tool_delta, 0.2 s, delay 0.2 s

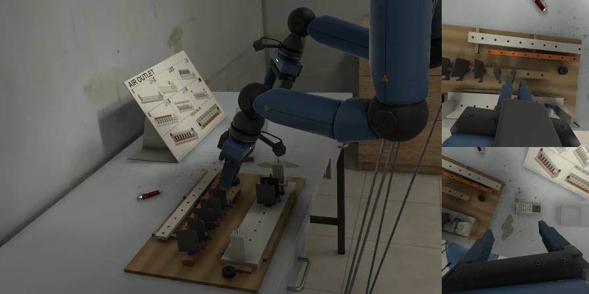R 101 428 1334, -39 91 15, -15 -23 96, 94. L -39 535 1050, -36 92 17, 44 0 90, 17. Base. Camera 645, -4 39 92, 99 10 0

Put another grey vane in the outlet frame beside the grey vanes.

R500500499 L493495533500500501500 B500500500
